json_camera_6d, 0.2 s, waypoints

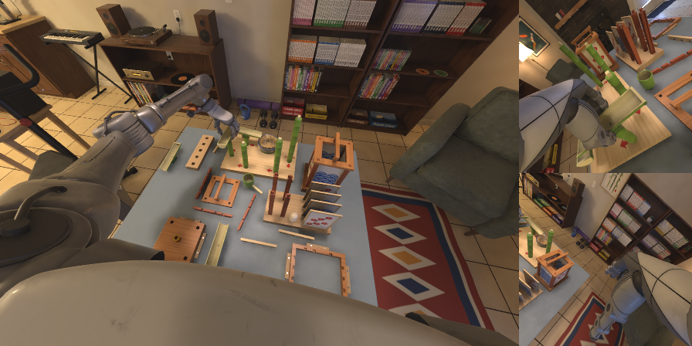R 515 -98 288, 0 57 82, 4 -82 57, 104, tips 9 -10 133, 25 112 135, 6 113 135, -11 113 131. L -155 -184 846, 3 56 83, -98 -16 15, 37, tips 14 -21 134, 25 -74 135, 7 -75 135, -11 -77 131. Base. Head 12 55. Camera 771, 0 -57 -82
{"right": {"position": [0.515, -0.098, 0.288], "rotation": [-0.999, -0.030, 0.018, 0.035, -0.821, 0.570], "gripper": 0.104, "thumb": [0.009, -0.010, 0.133], "index": [0.025, 0.112, 0.135], "middle": [0.006, 0.113, 0.135], "ring": [-0.011, 0.113, 0.131]}, "left": {"position": [-0.155, -0.184, 0.846], "rotation": [-0.218, 0.813, -0.540, -0.975, -0.164, 0.147], "gripper": 0.037, "thumb": [0.014, -0.021, 0.134], "index": [0.025, -0.074, 0.135], "middle": [0.007, -0.075, 0.135], "ring": [-0.011, -0.077, 0.131]}, "base": [0.000, 0.000, 0.000], "head": [0.208, 0.960]}

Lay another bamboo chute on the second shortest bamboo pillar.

{"right": {"position": [0.515, -0.098, 0.288], "rotation": [-0.999, -0.030, 0.018, 0.035, -0.820, 0.571], "gripper": 0.104, "thumb": [0.009, -0.010, 0.133], "index": [0.025, 0.112, 0.135], "middle": [0.007, 0.113, 0.135], "ring": [-0.011, 0.113, 0.131]}, "left": {"position": [-0.155, -0.187, 0.841], "rotation": [-0.218, 0.813, -0.540, -0.976, -0.164, 0.147], "gripper": 0.048, "thumb": [0.013, -0.015, 0.134], "index": [0.025, -0.082, 0.135], "middle": [0.007, -0.083, 0.135], "ring": [-0.011, -0.084, 0.131]}, "base": [0.000, 0.000, 0.000], "head": [0.210, 0.960]}
